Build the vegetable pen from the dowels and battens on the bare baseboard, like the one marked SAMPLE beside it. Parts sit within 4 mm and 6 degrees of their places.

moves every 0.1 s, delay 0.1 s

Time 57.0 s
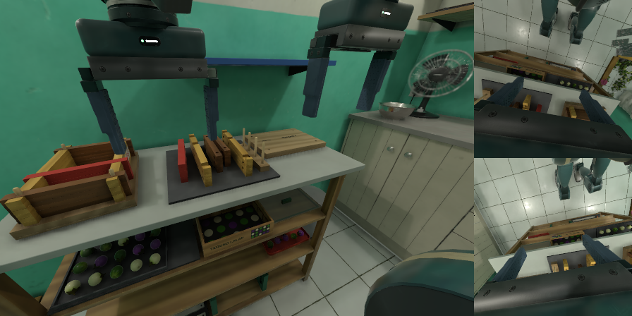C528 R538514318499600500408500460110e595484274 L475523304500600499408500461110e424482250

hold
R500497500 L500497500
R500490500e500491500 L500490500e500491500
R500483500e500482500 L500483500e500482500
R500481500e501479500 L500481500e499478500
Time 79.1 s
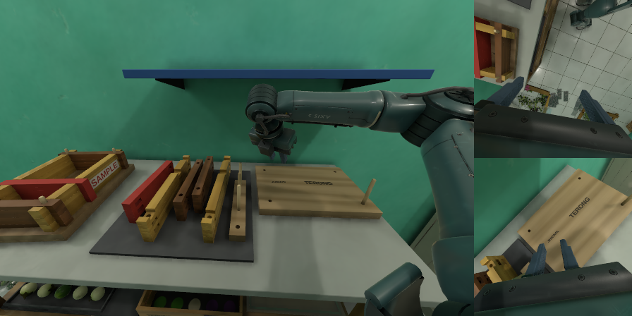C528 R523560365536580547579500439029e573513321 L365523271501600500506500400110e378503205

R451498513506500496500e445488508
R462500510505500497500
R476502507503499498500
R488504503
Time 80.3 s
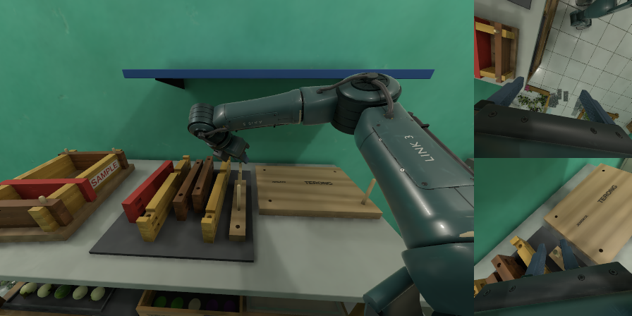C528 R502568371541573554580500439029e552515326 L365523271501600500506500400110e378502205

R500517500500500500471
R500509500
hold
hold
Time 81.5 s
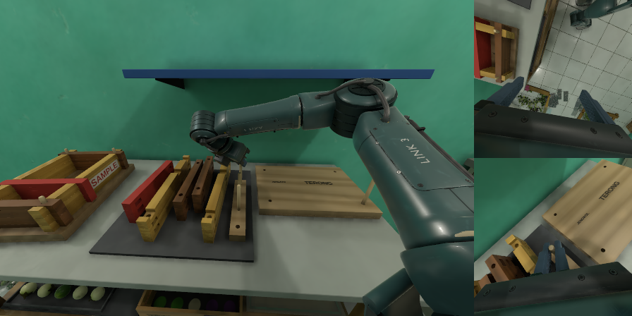C528 R503566371541573554580501439009e553513325 L365523271501600500506500400110e378502205

R529490506e527494494
R543497510e539498493
R553500513e547504491
R559501514e551508488
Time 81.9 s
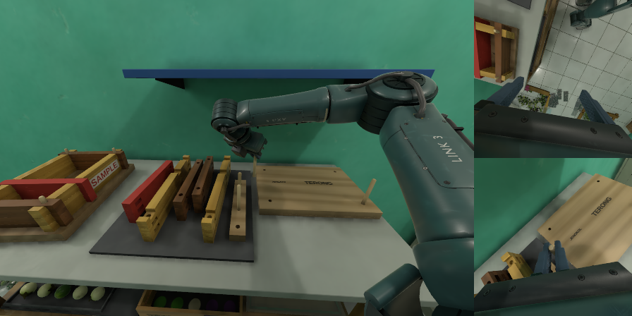C528 R520563375541573554580501440009e569513322 L365523271501600500506500400110e378502205

R561500514e551510484
R560500513e547512482
R560501513e544515480
R560501514e540516479
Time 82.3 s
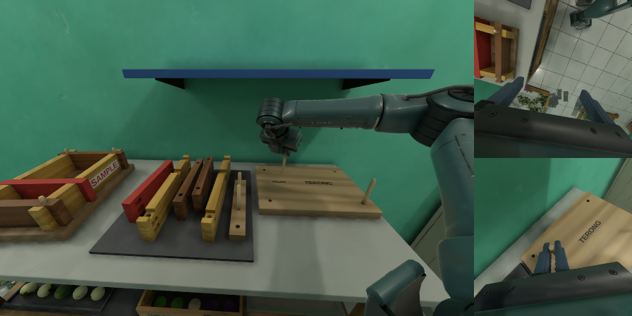C528 R547563381541573554580500440009e590518314 L365523271501600500506500400110e378502205

R560500514
R560500514
R559501514500500500500
R559500514
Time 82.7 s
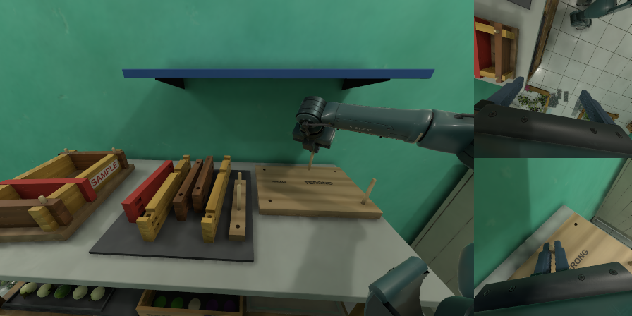C528 R574564388541573554580500440009e605527305 L365523271501600500506500400110e378502205

R556500513
R547501511
R535503508
R520507505
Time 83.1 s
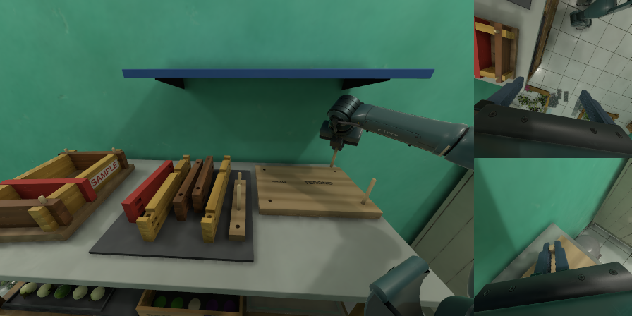C528 R595564393541573554580500439009e611533299 L365523271501600500506500400110e378502205

R509510502
R503508501
hold
hold
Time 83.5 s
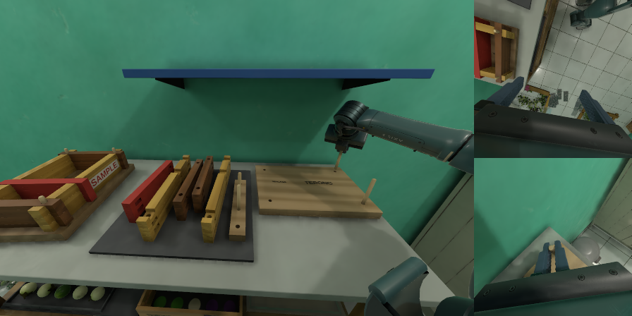C528 R597567393542573554579500439009e612534298 L365523271501600500506500400110e378502205

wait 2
R500503499
R500506498
R500508499
R500510500
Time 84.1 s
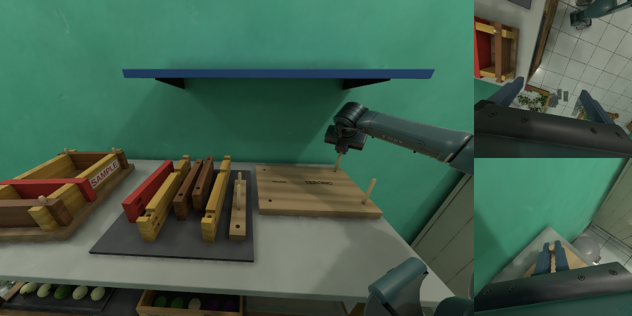C528 R597569393542573554580500439009e612535298 L365523271501600500506500400110e378502205

R500514500
R500518499500500500500
R500523500
R501526500
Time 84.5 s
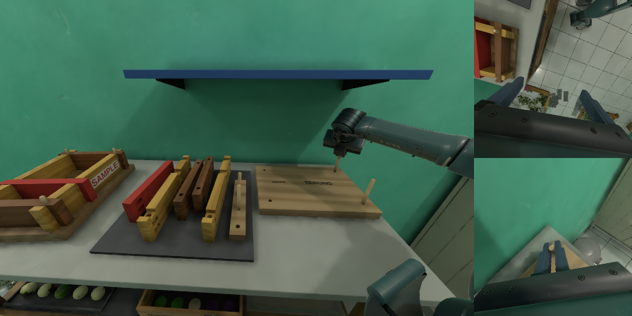C528 R597572393543571556579500439009e613536299 L365523271501600500506500400110e379503206

R501519500
R501514500
hold
hold
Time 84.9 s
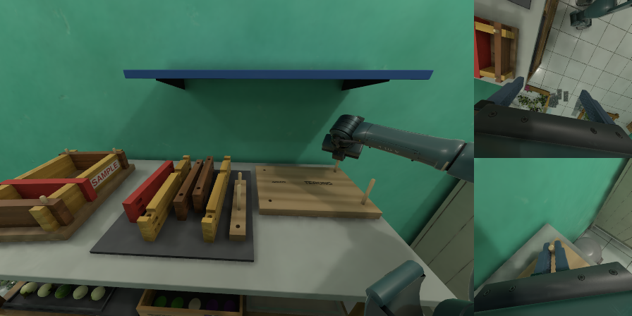C528 R597575393543571556579500439009e613537299 L365523271501600500506500400110e379502206

R500506500499500501500
R500501500500500500520
R500499501
hold
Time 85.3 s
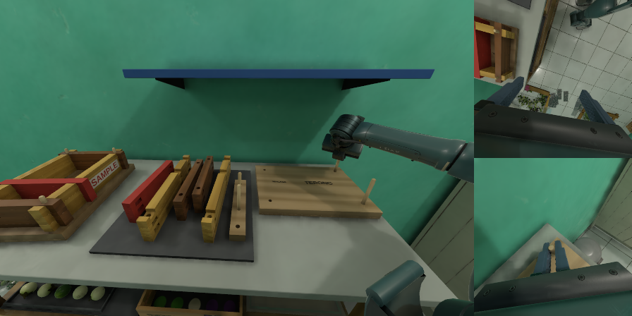C528 R597575392543571556579499439019e613537298 L365523271501600500506500400110e378502205

hold
R500499500
R500493500
R499485499
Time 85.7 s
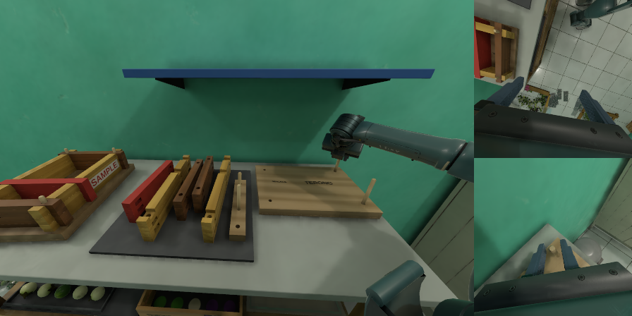C528 R597574393543571556579500439029e613536298 L365523271501600500506500400110e378502205

R498475499
R497468499
R488473496
R477483491
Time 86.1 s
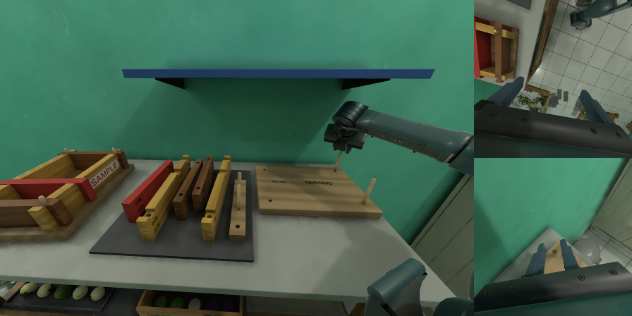C528 R595563392543571556579500439029e612534299 L365523271501600500506500400110e378502205

R462492486e492488508
R451498482e488486512
R444500479499500501500e484484515
R442501478497500502500e479482518
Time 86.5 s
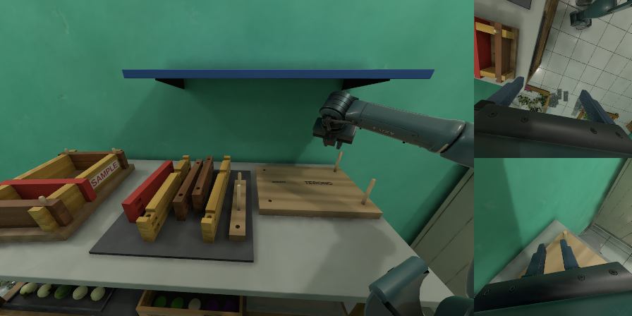C528 R577560385543571556579500439029e607529304 L365523271501600500506500400110e378502205

R441501478496500503500e475479519
R441501477494500504500
R441501477493500505500
R440502477492500506500
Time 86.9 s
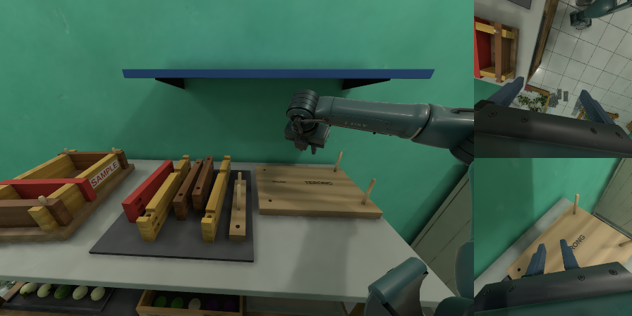C528 R551560375539577551579500439029e594520312 L365523271501600500506500400110e378502205

R440502477491500507500
R440502476489500509500e463486516
R440502476488500510500e463489514
R441502476487500510500e464492512
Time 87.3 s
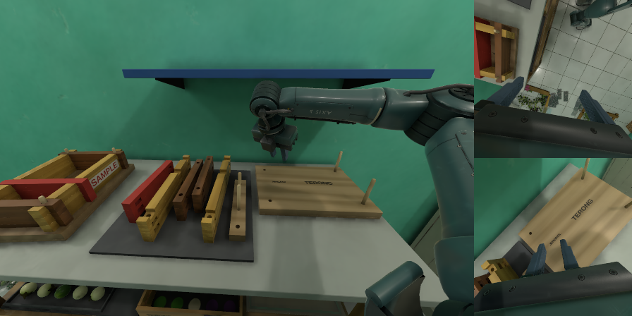C528 R521561363528589537579500439029e578514320 L365523271501600500506500400110e378502205

R447503479488500510500
R456501483490499509500
R470501488493499506500
R482500493496500504500
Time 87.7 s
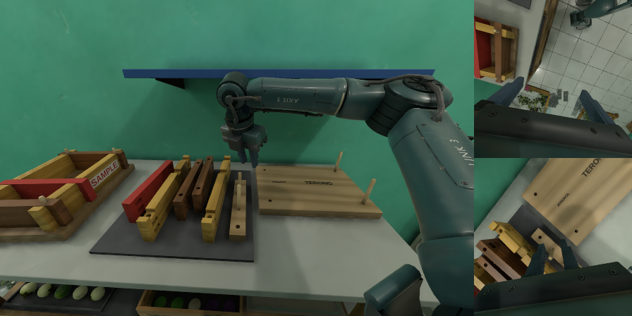C528 R503562356517596523580500439029e566513323 L365523271501600500506500400110e378502205

R492500497498500502500
hold
hold
R500507500
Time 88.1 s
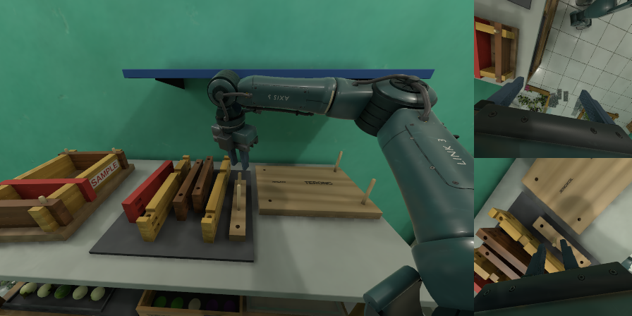C528 R500562354515597521579501439029e564514324 L365523271501600500506500400110e378502205

R500515500
R500523500
R500527501
R500524501
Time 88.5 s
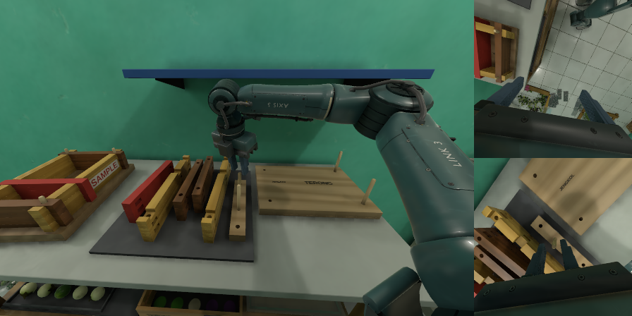C528 R500569354515597521580501439029e565517325 L365523271501600500506500400110e378502205

R500518500
R501509500
hold
hold
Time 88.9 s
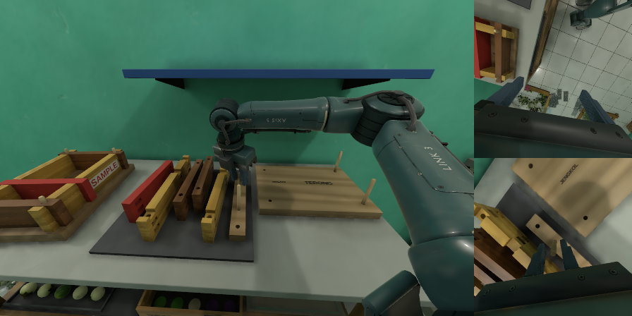C528 R500576354515597521580501439029e565519326 L365523271501600500506500400110e378502205

R500500500500500500471
hold
hold
hold
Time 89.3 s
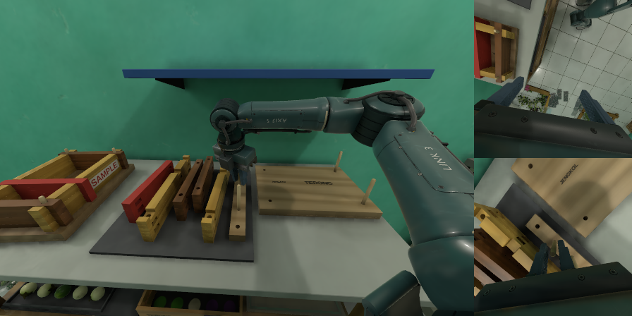C528 R500576354515597521580501439011e565519326 L365523271501600500506500400110e378502205

hold
hold
R499499500
R499494500
R500488499
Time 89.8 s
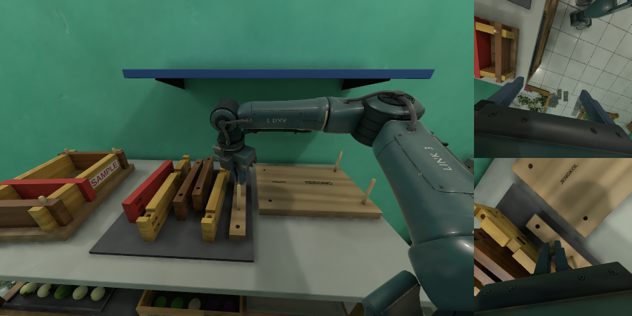C528 R500575354515597521580500439009e565519326 L365523271501600500506500400110e378502205

R501479499
R504474499
R513479498
R523489495
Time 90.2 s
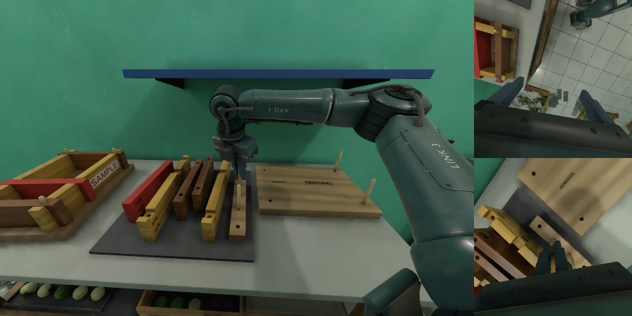C528 R501566354515597521580501439009e567516324 L365523271501600500506500400110e378502205

R535497493e533500489
R542501492
R539503492
R531505494
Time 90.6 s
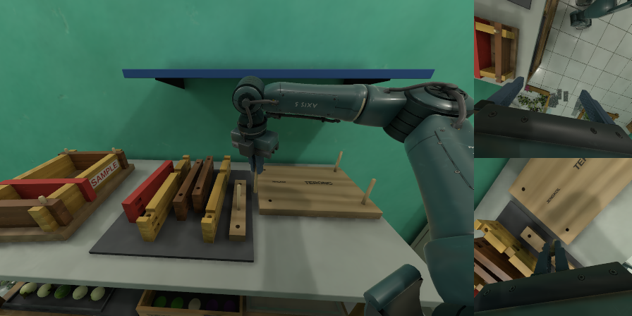C528 R517565351515597521580501439009e583518319 L365523271501600500506500400110e378502205

R518508496
R508510498
R502507499
hold
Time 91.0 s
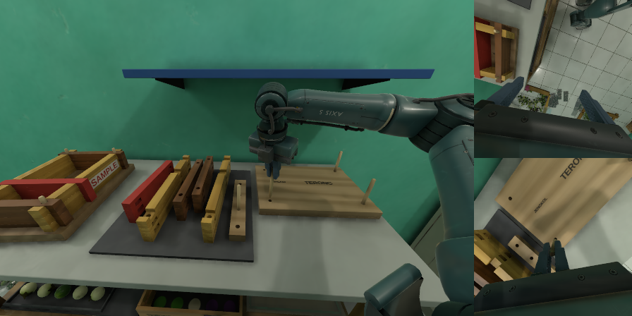C528 R524568350515597521579500439009e588520317 L365523271501600500506500400110e378502205

hold
R500503501499500501500
R500505501
R500506500
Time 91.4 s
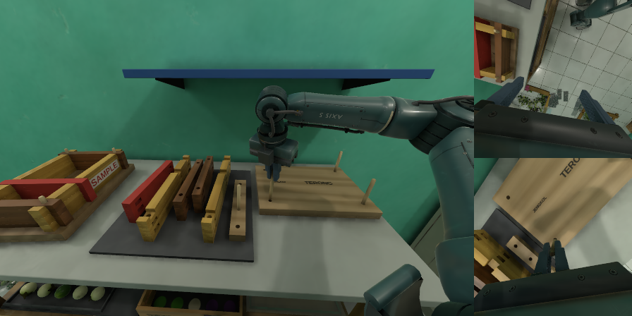C528 R524570350514597520580501439009e588521317 L365523271501600500506500400110e378502205

R500507500
R500510500
R499513500
R499517500
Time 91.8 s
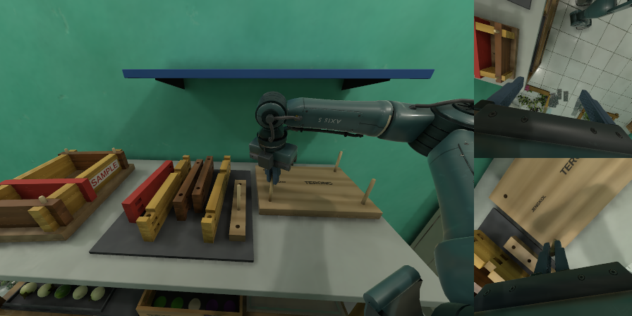C528 R524572350515597521579501439009e588522318 L365523271501600500506500400110e378502205

R500523500
R501525501
R501522501
R500518501
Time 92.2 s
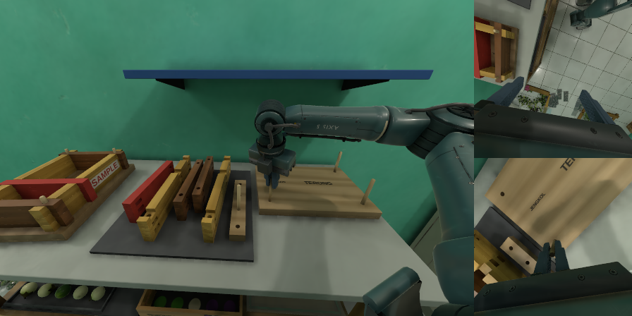C528 R524576350515597521579501439010e588524318 L365523271501600500506500400110e378503205

R500515501
hold
hold
R500507501
R500501500500500500520
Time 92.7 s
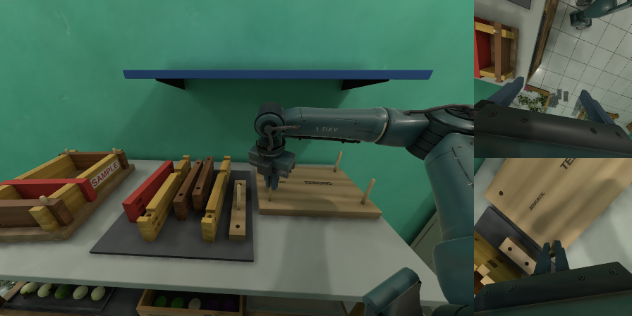C528 R524576350515597521579501439009e588524318 L365523271501600500506500400110e378502205

R500499500
hold
hold
hold
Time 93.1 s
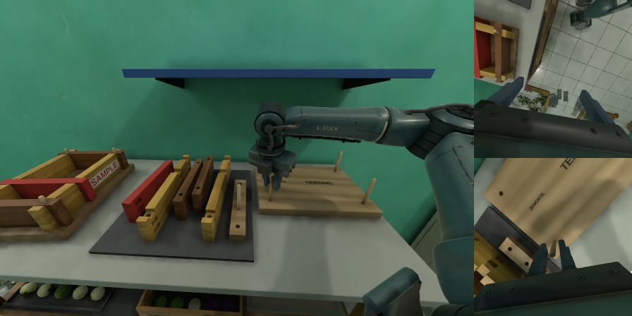C528 R524576349515597521579501439029e588524318 L365523271501600500506500400110e378502205

hold
R500499500
R500495500
R500488500e499492498
R500478500
